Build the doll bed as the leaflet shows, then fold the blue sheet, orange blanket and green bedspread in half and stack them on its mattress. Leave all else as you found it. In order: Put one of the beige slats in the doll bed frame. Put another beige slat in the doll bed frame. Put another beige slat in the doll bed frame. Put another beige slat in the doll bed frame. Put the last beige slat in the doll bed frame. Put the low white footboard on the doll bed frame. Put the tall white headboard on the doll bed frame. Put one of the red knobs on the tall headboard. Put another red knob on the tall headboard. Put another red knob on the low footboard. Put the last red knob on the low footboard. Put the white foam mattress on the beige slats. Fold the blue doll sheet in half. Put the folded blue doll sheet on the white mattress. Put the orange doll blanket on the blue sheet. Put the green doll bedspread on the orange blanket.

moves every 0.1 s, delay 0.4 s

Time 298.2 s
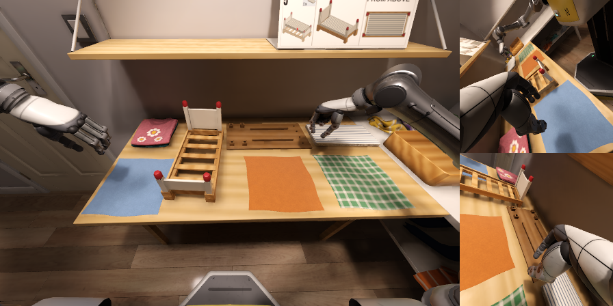C545 R588591368499600498437501578011t515532634i516569635m507548580r489543571e643570277 L401575330500599514400500500049t513482634i525416635m506417635r489416631e344539246 E500545

R534512523501515499500t500499500i500501500
R534513523501515499500t499496500i499504500
R534513524501515499500t500499500i500501500
R534513524501515499500t500496500i500504500
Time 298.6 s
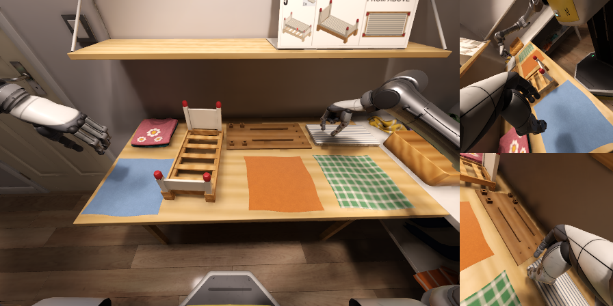C545 R604597379499600499457501590015t515529634i517572635m507548580r489543571e643572278 L401575330500599514400500500049t513482634i525416635m506417635r489416631e344539246 E500545

R533513524501515499500t500499500i500501500
R531512523501514499500t499496500i500504500
R529511521501513499500t500499500i500501500
R522508516501511499500t499496500i500504500
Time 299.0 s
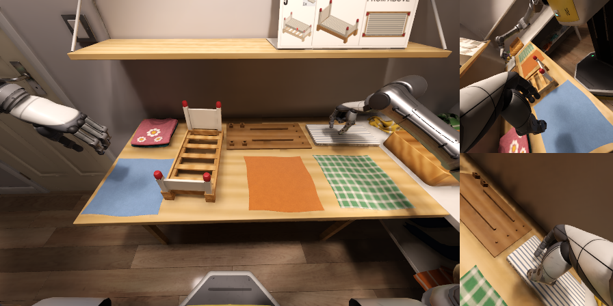C545 R620603389499600499479501598019t515526634i516575635m507548580r489543571e640574282 L401575330500599514400500500049t513482634i525416635m506417635r489416631e344539246 E500545

R514505511501507500500t499494500i500506500
R506502506500504500500t499490500i500510500
R501500501500501499500t498489500i500511500
Rt498489499i500511500
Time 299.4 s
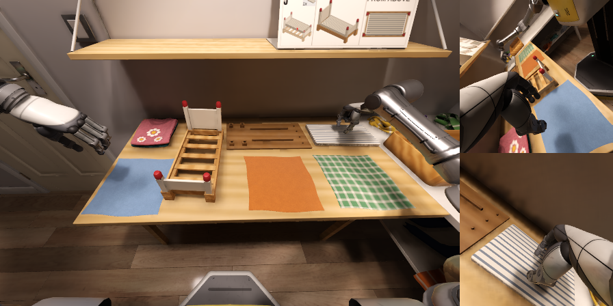C545 R634608399499600499499501600024t514523634i516578635m507548580r489543571e636576288 L401575329500599514400500500049t513482634i525416635m506417635r489416631e344539246 E500545

Rt498489499i500511500
Rt498489500i500511500
Rt498488500i500511500
R499499500t498489500i500511500
